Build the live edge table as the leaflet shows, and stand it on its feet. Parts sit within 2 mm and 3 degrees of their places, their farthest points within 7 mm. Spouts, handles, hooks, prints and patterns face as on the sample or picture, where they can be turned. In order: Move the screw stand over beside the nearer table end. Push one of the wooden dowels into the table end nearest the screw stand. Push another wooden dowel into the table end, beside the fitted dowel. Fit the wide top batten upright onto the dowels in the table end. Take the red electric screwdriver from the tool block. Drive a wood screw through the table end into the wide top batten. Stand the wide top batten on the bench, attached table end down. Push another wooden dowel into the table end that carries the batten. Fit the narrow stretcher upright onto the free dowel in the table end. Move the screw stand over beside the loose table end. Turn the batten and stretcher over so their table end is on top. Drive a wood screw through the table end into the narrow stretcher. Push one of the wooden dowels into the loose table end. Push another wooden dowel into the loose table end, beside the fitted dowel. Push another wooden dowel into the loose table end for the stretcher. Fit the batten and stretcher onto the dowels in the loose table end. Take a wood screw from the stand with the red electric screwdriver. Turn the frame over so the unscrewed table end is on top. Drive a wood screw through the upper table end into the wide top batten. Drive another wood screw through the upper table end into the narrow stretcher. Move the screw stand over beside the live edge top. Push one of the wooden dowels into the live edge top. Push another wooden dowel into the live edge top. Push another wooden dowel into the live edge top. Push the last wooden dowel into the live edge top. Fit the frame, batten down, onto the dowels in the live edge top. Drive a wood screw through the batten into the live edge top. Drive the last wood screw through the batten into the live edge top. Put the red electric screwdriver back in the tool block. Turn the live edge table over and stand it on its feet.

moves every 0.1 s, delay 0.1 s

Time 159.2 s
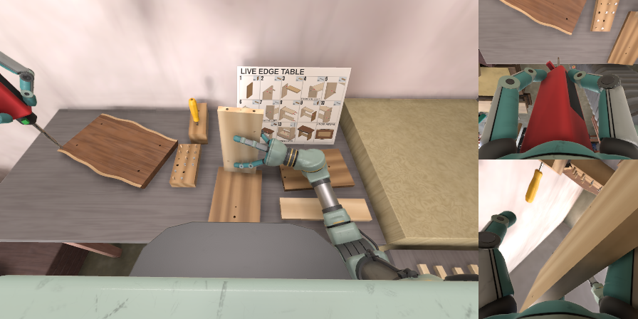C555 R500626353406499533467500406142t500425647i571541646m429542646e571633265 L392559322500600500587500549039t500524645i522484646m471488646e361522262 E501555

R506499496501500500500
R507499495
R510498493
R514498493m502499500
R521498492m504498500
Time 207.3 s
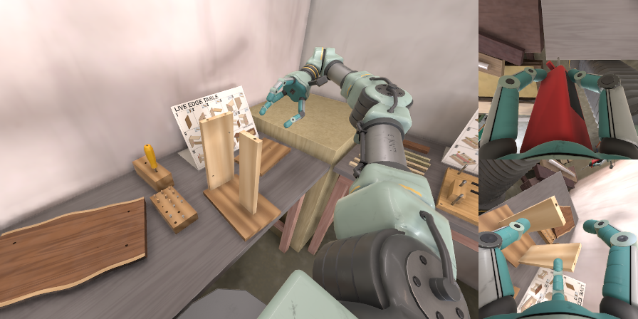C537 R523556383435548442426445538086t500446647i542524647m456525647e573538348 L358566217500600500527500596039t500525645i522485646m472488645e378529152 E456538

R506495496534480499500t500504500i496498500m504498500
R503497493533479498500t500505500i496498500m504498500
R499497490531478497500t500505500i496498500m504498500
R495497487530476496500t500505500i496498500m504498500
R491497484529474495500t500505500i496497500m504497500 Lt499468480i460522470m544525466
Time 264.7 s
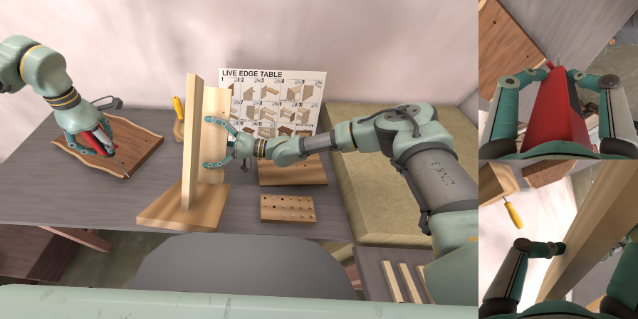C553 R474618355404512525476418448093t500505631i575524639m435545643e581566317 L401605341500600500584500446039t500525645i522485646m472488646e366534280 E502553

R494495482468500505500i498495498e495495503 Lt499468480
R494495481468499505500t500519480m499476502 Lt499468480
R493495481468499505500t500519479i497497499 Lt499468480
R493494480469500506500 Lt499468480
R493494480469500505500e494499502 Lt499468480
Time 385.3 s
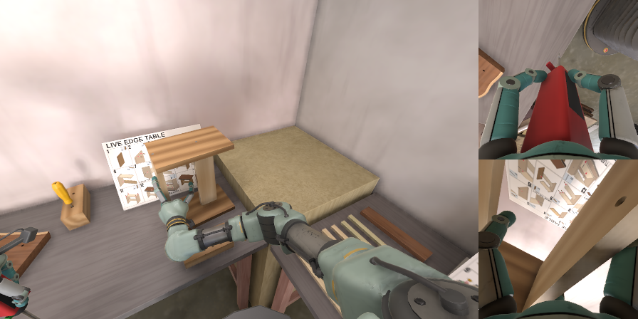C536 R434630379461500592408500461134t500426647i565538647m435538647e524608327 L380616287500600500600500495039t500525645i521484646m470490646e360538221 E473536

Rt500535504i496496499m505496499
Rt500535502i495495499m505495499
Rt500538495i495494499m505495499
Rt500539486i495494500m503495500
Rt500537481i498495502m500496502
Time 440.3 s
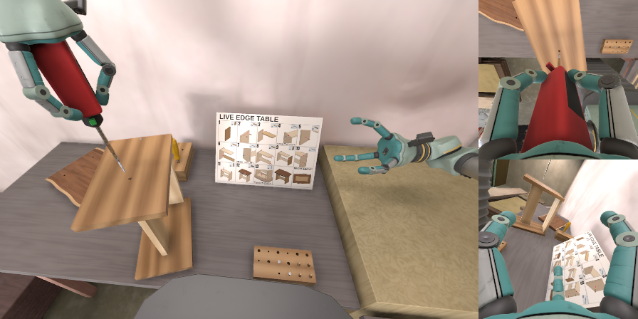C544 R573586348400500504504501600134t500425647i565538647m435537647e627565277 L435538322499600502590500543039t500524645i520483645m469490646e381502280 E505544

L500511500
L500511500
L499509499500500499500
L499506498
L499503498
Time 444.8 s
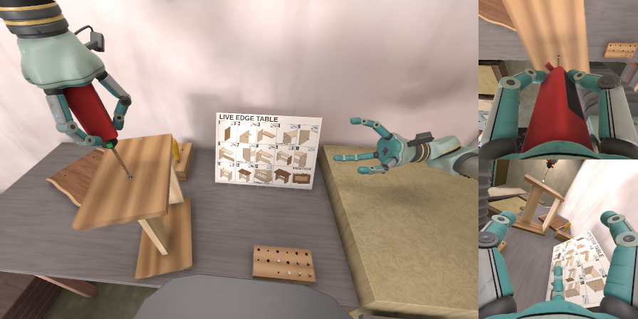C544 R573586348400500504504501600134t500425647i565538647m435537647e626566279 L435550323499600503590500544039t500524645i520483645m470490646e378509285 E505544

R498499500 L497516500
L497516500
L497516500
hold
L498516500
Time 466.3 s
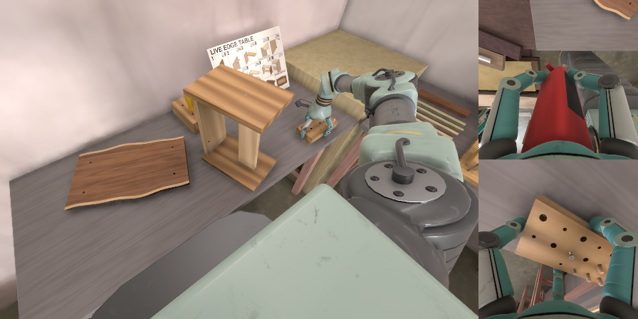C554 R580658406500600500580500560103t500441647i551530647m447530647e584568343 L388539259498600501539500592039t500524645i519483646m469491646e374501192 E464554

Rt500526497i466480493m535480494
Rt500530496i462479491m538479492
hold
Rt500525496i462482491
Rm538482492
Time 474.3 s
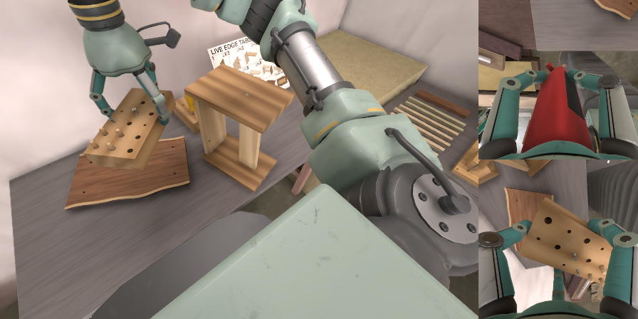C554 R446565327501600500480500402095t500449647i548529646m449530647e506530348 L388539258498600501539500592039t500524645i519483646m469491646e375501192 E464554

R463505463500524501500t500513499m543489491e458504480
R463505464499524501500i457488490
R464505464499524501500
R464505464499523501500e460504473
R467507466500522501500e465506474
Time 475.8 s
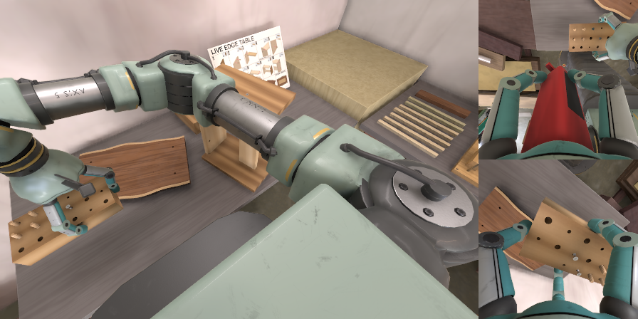C554 R418602291500600500422500437095t500449647i548529647m449530647e475558330 L388539259498600501539500592039t500524645i519483646m469491646e375501193 E464554

R506549486
R507548487499502501500
R507548487
R506548487500502501500
R506548487
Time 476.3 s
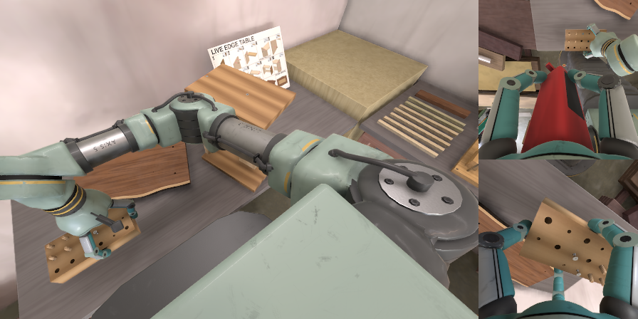C554 R420629284500600500420500440095t500449647i548529647m449530647e476576326 L388539259498600501539500592039t500524645i519483646m469491646e375501193 E464554

R506545488500502501500
R505540490
R504534493
R503527496
R502518498
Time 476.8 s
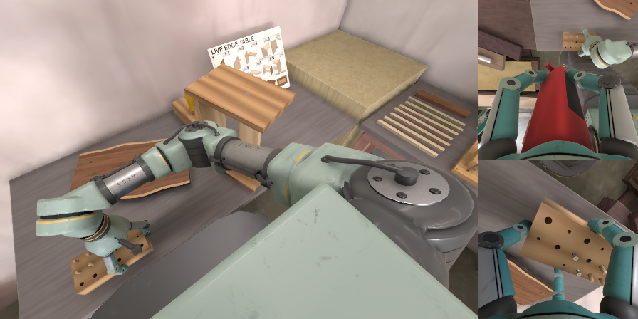C554 R422647281500600500419500441095t500449647i548529647m449530647e479589322 L388539259498600501539500592039t500524645i519483646m469491646e375501193 E464554

R501511499e500504497
R502505500e499499500
hold
hold
hold
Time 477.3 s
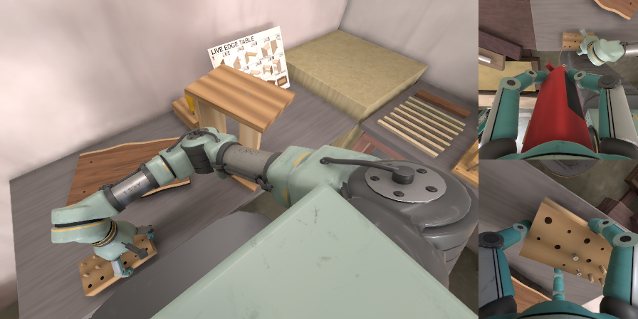C554 R422652280500600500419500441095t500449647i548529647m449530647e479590321 L388539259498600501539500592039t500524645i519483646m469491646e375501193 E464554

hold
R501497499
hold
R502497500
R502497500
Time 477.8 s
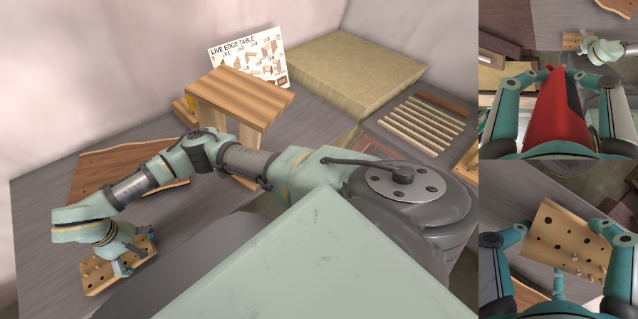C554 R422652280500600500419500441095t500449647i548529647m449530647e479589321 L388539259498600501539500592039t500524645i519483646m469491646e375501193 E464554

hold
hold
E502500
E516501
E543501
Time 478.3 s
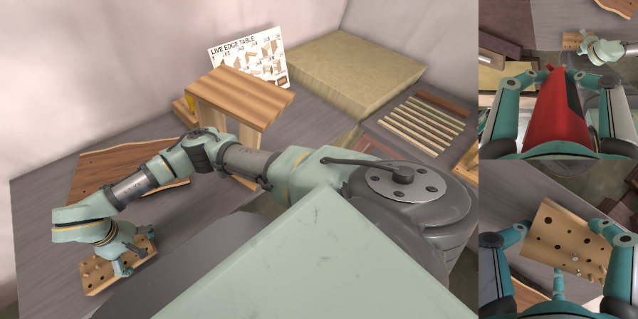C554 R423652281500600500418500442095t500449647i548529647m449530647e480589322 L389539260498600501540500591039t500524645i519483646m469491646e375501195 E464554

E577502
E609502
E632502
E643502
E640502
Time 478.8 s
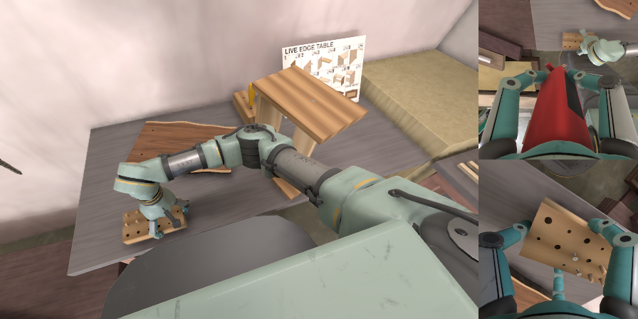C555 R460651313500600500400500494095t500449647i548529647m449530647e530589317 L420539313499600502582500557039t500524645i519483646m469491646e374501265 E496555

E624502
E596502
E559501
hold
hold
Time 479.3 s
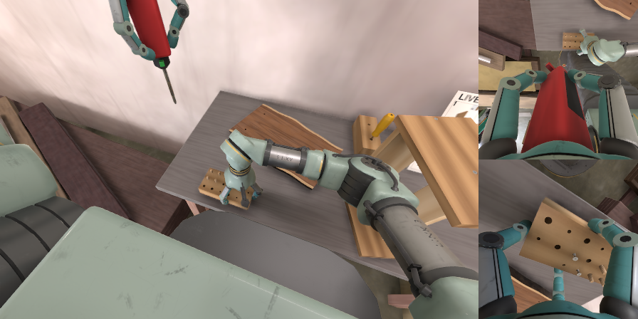C555 R502651321500600500408500540095t500449647i548529647m449530647e566589293 L466539340500600502599500513039t500524645i519483646m469491646e403501317 E523555

hold
hold
hold
hold
R501500498
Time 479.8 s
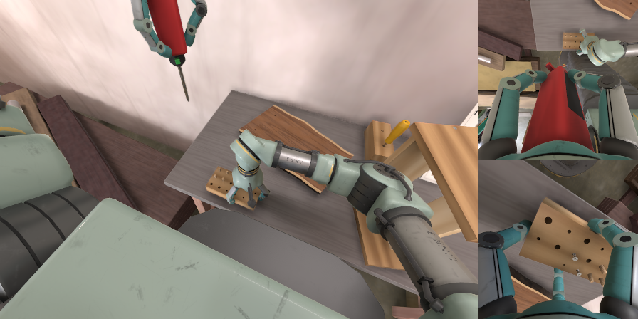C555 R504651321500600500409500542095t500449647i548529647m449530647e568589291 L469539340500600502599500511039t500524645i519483646m469491646e405501319 E524555

R502503497501501501500
R504507496
R505509495
R505509495
R504508496
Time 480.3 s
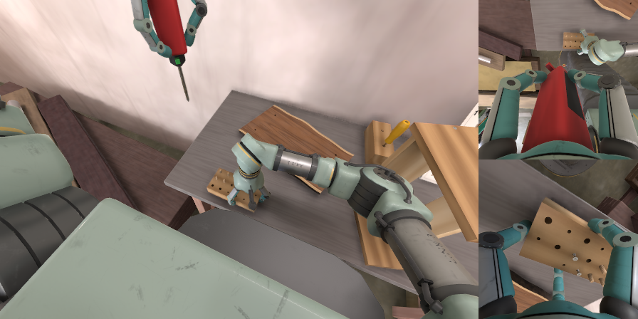C555 R505655320500600500409499542095t500449647i548529647m449530647e569592290 L469539340500600502599500511039t500524645i519483646m469491646e405501319 E524555

R502505498
R500504498
R500502499
R500501498
hold
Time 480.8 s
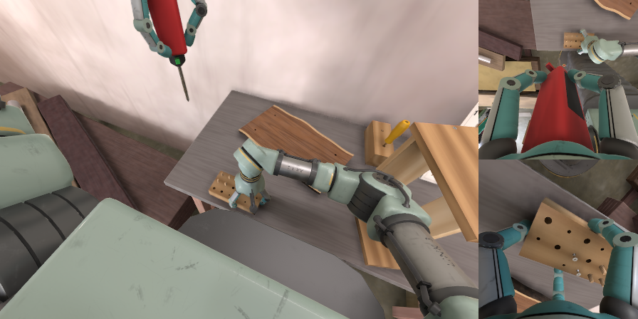C555 R506658320499600501409499542095t500449647i548529646m449530647e569593289 L469539340500600502599500511039t500524645i519483646m469491646e405501320 E524555

hold
hold
R501502499500500499500t500506500i479491499m521492499
Rt500501500i500500501m500500501
Rt500499500i501501500m499501500
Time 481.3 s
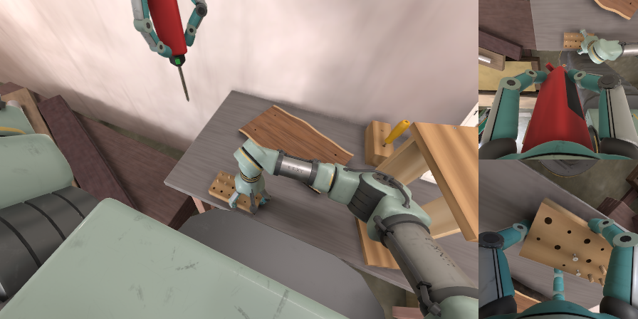C555 R505658320500600501409499542097t500448647i549529647m448530647e569593289 L469539340500600502599500511039t500524645i519483646m469491646e405501320 E524555

Rt500498500i502502500m498502500
R501501498t500496500i502502500m498502500
Rt500489500i506504500m494504500
Rt500482500i514508500m487508500
Ri510505500m490506500
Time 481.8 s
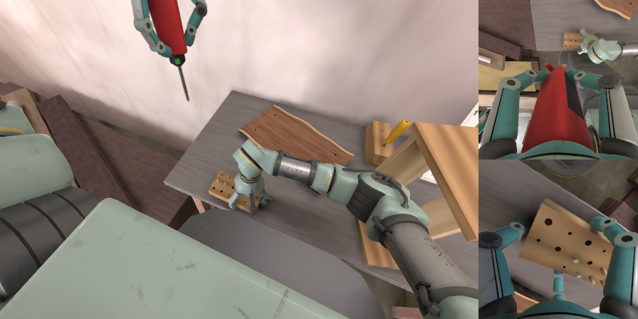C555 R506658320500600501409500542110t500441647i554532647m443533647e569594289 L469539340500600502599500511039t500524645i519483646m469491646e405501320 E524555

Rm496502499
Rm502499499
hold
hold
hold
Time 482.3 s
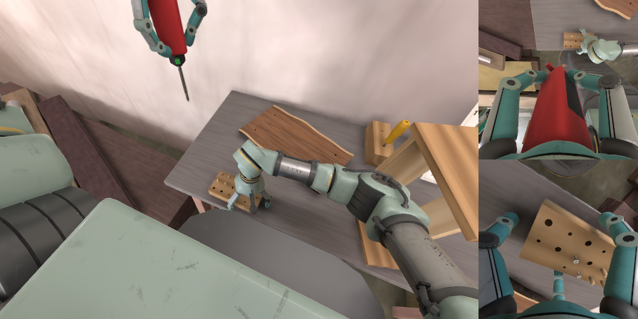C555 R506658320500600501409500542128t500428647i563537647m438536646e569594289 L469539340500600502599500511039t500524645i519483646m469491646e405501320 E524555

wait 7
R501498498
R501496498
R501494499
R501491499
R501484499
R500477498
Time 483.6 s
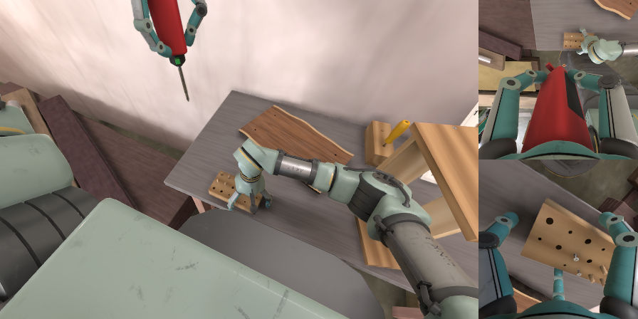C555 R506656320500600501409500542128t500428647i563537647m438536646e569592290 L469539340500600502599500511039t500524645i519483646m469491646e405501320 E524555

R500473498
R500473498
R501476498
R501480498
R501487498
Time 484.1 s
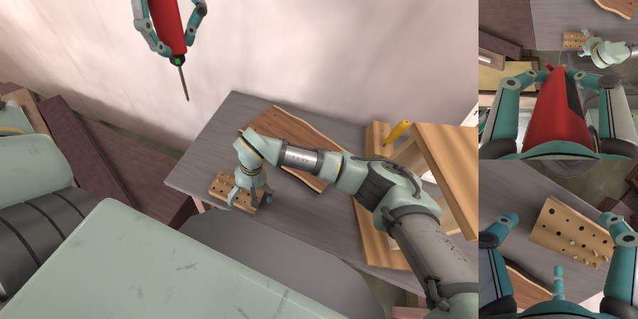C555 R506645320500600501409500542128t500428647i563537647m438536646e571585292 L469539340500600502599500511039t500524645i519483646m469491646e405501320 E524555

hold
R500498499
hold
hold
hold
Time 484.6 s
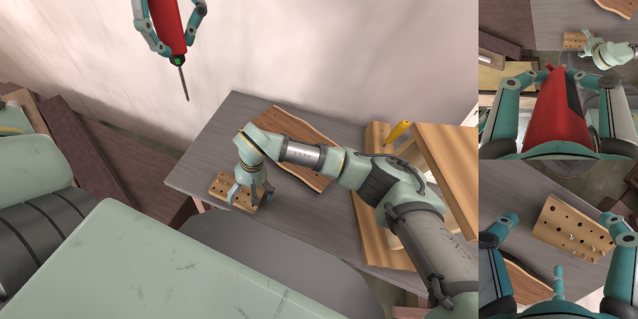C555 R506643320500600501409500542128t500428647i563537647m438536646e571585293 L469539340500600502599500511039t500524645i519483646m469491646e405501320 E524555

B501505500
B503514500
B505524500
B507532500
B509540500
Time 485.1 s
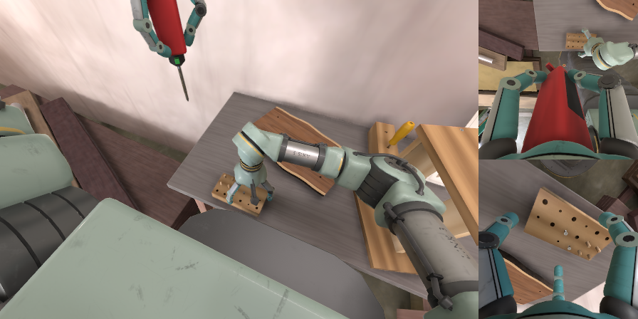C555 R505643321500600501409499542128t500428647i563537647m438536646e569585294 L468538341499600502599500511039t500524645i519483646m469491646e403501321 E524555

B510547500
B511553500
B512556500
B512557500
B512557500
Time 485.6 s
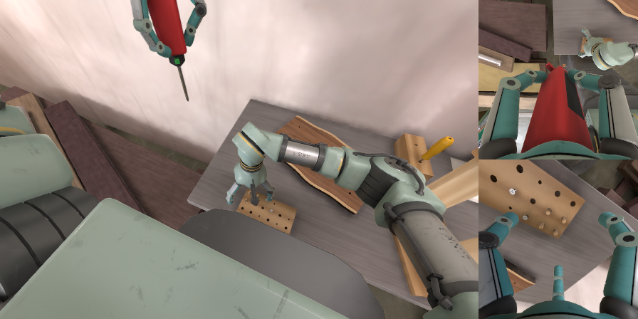C555 R506643320500600501409500542128t500428647i563537647m438536646e571585293 L468539340500600502599500511039t500524645i519483646m469491646e405501319 E524555

B511555500
B511552501
B510546501
B509540500
B507532500
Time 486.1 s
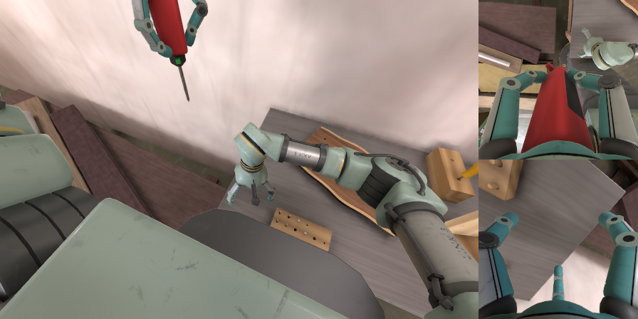C555 R507643320500600501409500542128t500428647i563537647m438536646e574585291 L469539340500600502599500511039t500524645i519483646m469491646e408501318 E524555

B505523500
B502513500
hold
hold
hold
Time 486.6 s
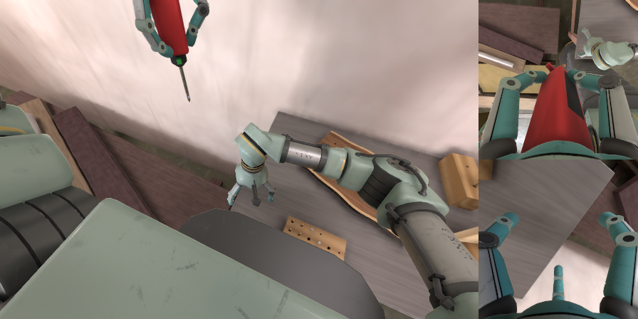C555 R507643319500600501409500542128t500428647i563537647m438536646e572585292 L470539340500600502599500511039t500524645i519483646m469491646e406500319 E524555

hold
hold
hold
hold
hold
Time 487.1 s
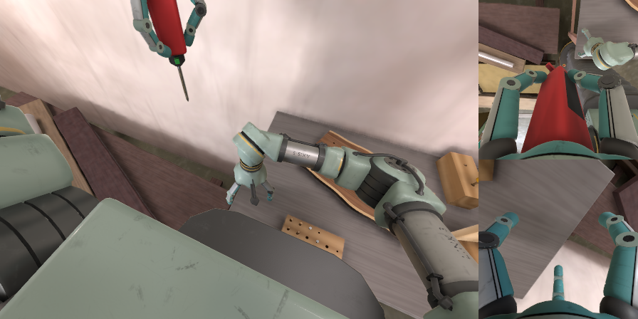C555 R506644320500600501409500542128t500428647i563537647m438536646e571585293 L469539340500600502599500511039t500524645i519483646m469491646e405501319 E524555

hold
hold
hold
hold
E487498
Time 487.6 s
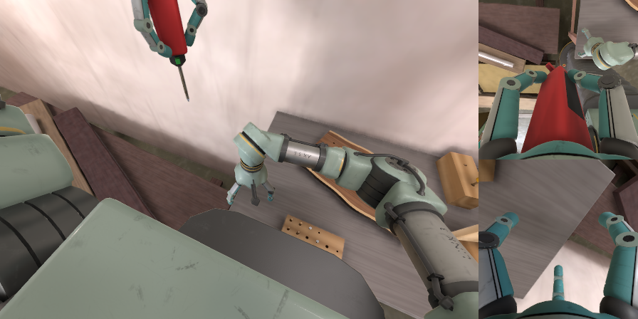C555 R506643320500600501409500542128t500428647i563537647m438536646e570585293 L469539340500600502599500511039t500524645i519483646m469491646e405501320 E524555

E461493
E427488
E395482
E375479
E371478
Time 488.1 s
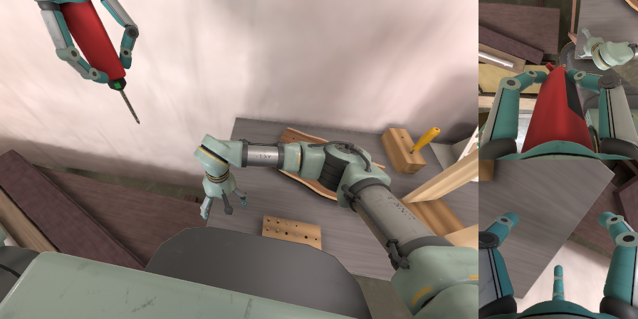C551 R466645313500600501400500498128t500428647i563537647m438536646e536586318 L424540315499600502584500554039t500524645i519483646m469491646e375502268 E498551

E383480
E410485
E445491
hold
hold
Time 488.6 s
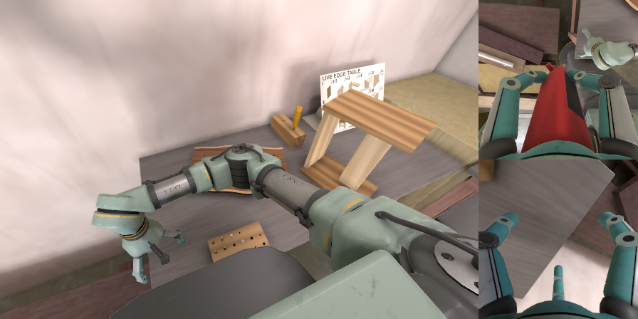C547 R437646294500600501408500461128t500428647i563537647m438536646e500587325 L397542280499600501558500581039t500524645i519483646m469491646e370504219 E476547

hold
hold
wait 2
R505499500500496500500t500505500i497498500m505497501
R510499502500491500500t500512500i491494500m511493501
R517499504500482500500i491494500
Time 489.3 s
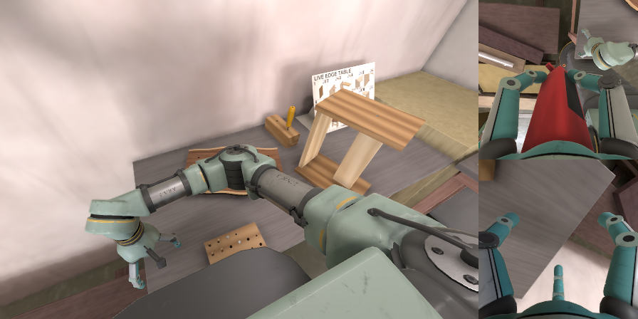C547 R438646294500600500410500456119t500433647i560535647m442534647e501587326 L397542280499600501558500582039t500524645i519483646m469491646e370504218 E476547

R523499505500475500500t500508500i491495500m510494500
R529500507500467500500t500504500i491495500m509495500
R534501508500463500500t500503500i491495500m509495500
R536501509500460500500t500505500i491495500m510494500
R536500509500459500500t500507500i490494500m510494500
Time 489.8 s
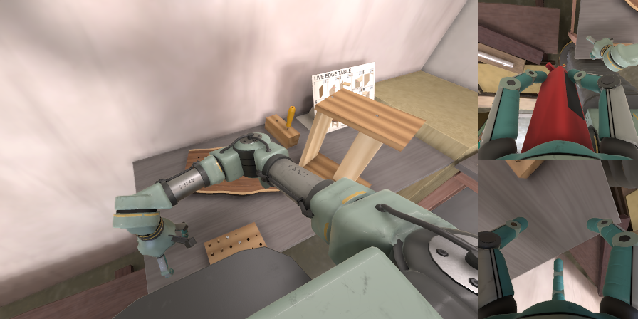C547 R452647298499600500449500414088t500444647i545526647m458524647e511583333 L397542280499600501558500582039t500524645i519483646m469491646e370504218 E476547

R536500508500459499500t500509500i490494500m510494500
R536500508500459499500t500508500i490494500m510494500
R536501509500459499500t500508500i489494500m511494500
R536501509500460500500t500512500i489494500m511493500
R533500508500463500500t500512500i489494500m511493500
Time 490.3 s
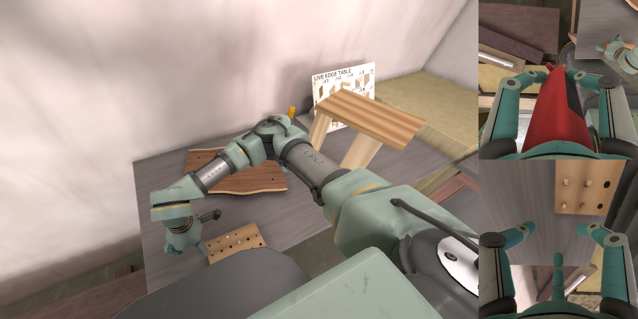C547 R466648302500600500506500400059t500456647i531518647m472516647e523575340 L396542279499600501558500582039t500524645i519483646m469491646e370504218 E476547

R529500506499468500500t500513500i489493500m512493500
R521499505500476500500t500513499i489493499m511494499
R515500503500484500500t500513499i490494499m506497499
R508499501500492500500t500513500i494497500m504498500 Li461524468m546522468
Ri498499500m501500500
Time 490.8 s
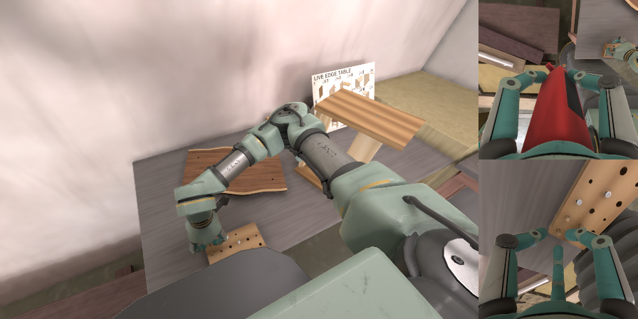C547 R475648304499600500542500409023t500478647i516509647m484509647e531570343 L396542279499600501558500582039t500524645i519483646m469491646e369504218 E476547

Rt500508497i488493494m513492494
R502499500500500500500t500503500i498499500m501499500
Rt500509496i489494494m511493494
Rt500518491i481489487m519489486
R501499499t500499501i504502502m496503502
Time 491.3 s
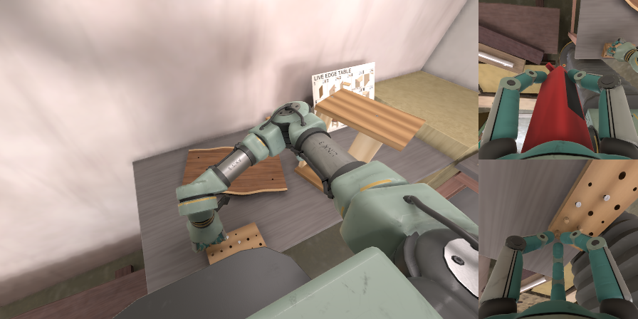C547 R475648304500600500542500409000t500490643i506503642m494502642e531570343 L396542279499600501558500582039t500524645i519483646m469491646e370504218 E476547

R501501499m491506505
R500503499
R500506499
R500508499501500499500
R501509499
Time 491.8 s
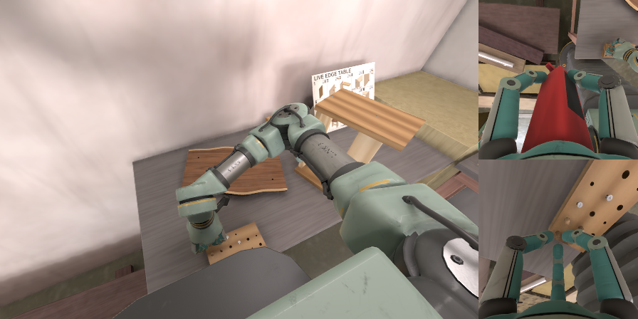C547 R475651304500600500542500409017t500483646i514508646m486508647e530572342 L396542279499600501558500582039t500524645i519483646m469491646e370504218 E476547

R501509499
R502508500
R502506500
hold
hold
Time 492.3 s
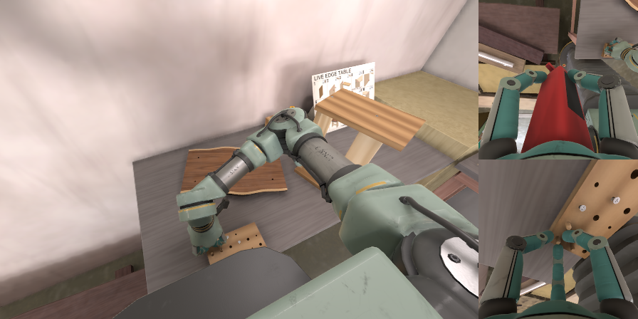C547 R475654304501600500542500409017t500483646i514508646m486508647e530574342 L396542279499600501558500582039t500524645i519483646m469491646e370504218 E476547

hold
hold
hold
Rt500505500i496498500m505498500
hold
Ri496498500m505497500
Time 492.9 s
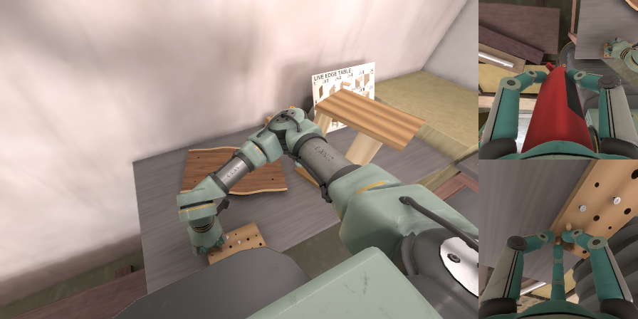C547 R475654304501600500542500409010t500487646i511506647m489507647e530574342 L396542279499600501558500582039t500524645i519483646m469491646e370504218 E476547

Rt500505500i495498500m505497500
Ri496498500m505497500
Rt500501500i496498500m501499499
Rt500502499i497498498m504497498
Rt500505497i493496496m508495495
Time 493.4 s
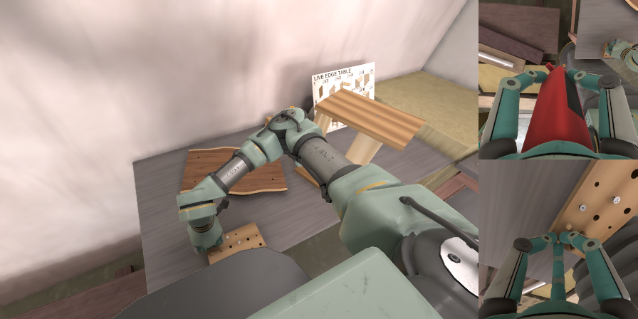C547 R475654305501600500542500409005t500489647i509505647m491505647e530574342 L396542279499600501558500582039t500524645i519483646m469491646e370504218 E476547

Rt500508496i492495494m510494494
R501499499t500507496i492496495
hold
Ri493496496
hold
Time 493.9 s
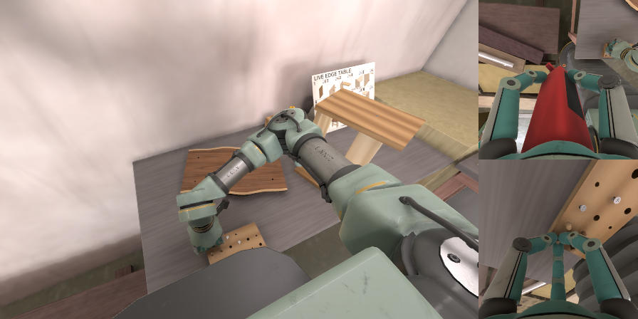C547 R475654304501600500542500409003t500490646i508505646m492505647e530574342 L396542279499600501558500582039t500524645i519483646m469491646e370504218 E476547

hold
hold
R501498499
R501496499
R502493499
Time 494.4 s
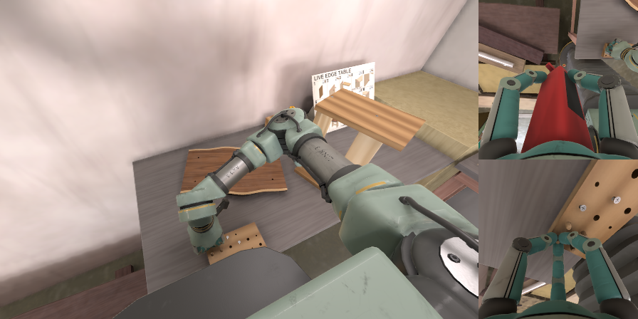C547 R475654304501600500542500409003t500490646i508505646m492505647e530574342 L396542279499600501558500582039t500524645i519483646m469491646e370504218 E476547

R502490500
R502487500
R502484500
R505482503
R509481508500502500500
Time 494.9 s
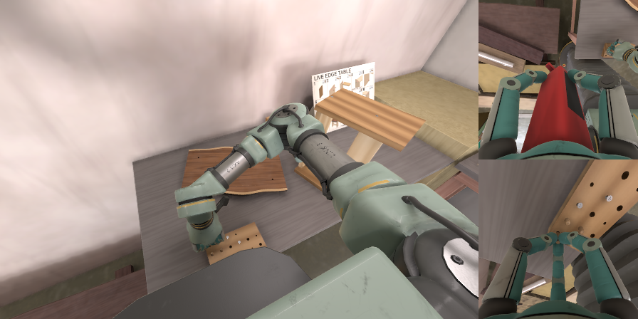C547 R475648305501600501542500409003t500490646i508505646m492505647e530570343 L396542279499600501558500582039t500524645i519483646m469491646e370504218 E476547

R517484518500504500500
R526487528500507501500
R536493538500509501500
R542497546500510500500
R546500551500511500500e559489498
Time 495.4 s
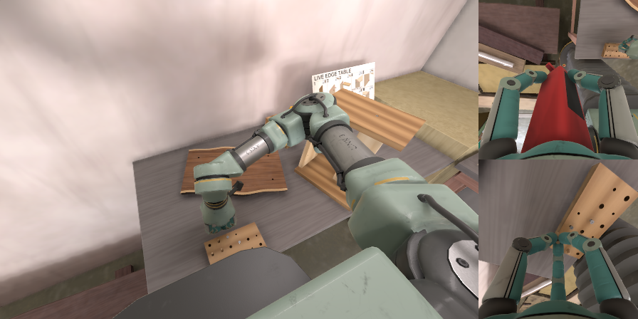C547 R489644321500600500530500405003t500490646i508505646m492505647e549565345 L396542279499600501558500582039t500524645i519483646m469491646e369504218 E476547

R547500552500512500500
R547500552500512500500
R547500552500512500500
R546500552500512500500
R547501552501512500500
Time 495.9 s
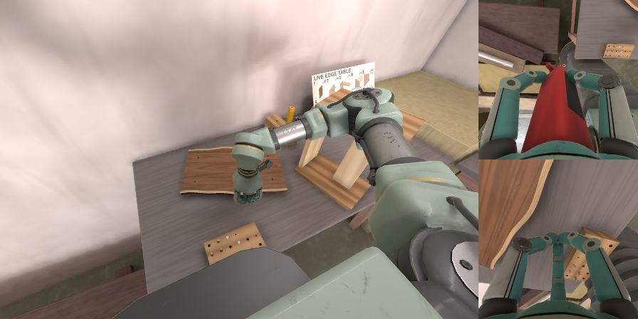C547 R510644346500600500511500401003t500490646i508505646m492505647e574561341 L396542279499600501558500582039t500524645i519483646m469491646e369504218 E476547

R547501552501512500500
R546501551501512500500
R541502546500510500500
R536504539500509500500
R526506529501507500500
